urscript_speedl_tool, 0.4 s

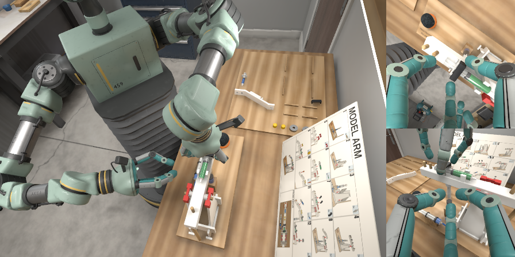R -137 559 269, 94 22 24, 11 49 -87, 20, tips 0 -18 146, 15 9 147, -16 9 147. L -33 539 317, 6 96 26, 72 14 -68, 52, tips 0 34 146, 29 -17 146, -30 -17 147. Base. Camera 799, -11 81 58, 99 13 0

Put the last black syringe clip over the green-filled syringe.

speedl(in_tool([0.000, 0.000, 0.000, 0.00, 0.00, 0.00]), a=5) # right
rq_move(220) # right
set_thumb([0.000, 0.000, 0.000]) # right
set_index([0.000, 0.000, 0.000]) # right
set_middle([0.000, 0.000, 0.000]) # right
speedl(in_tool([0.013, -0.009, -0.056, 0.00, 0.00, 0.00]), a=5) # left
rq_move(160) # left
set_thumb([0.000, 0.000, 0.000]) # left
set_index([0.000, 0.000, 0.000]) # left
set_middle([0.000, 0.000, 0.000]) # left
set_base([0.000, 0.000, 0.000])
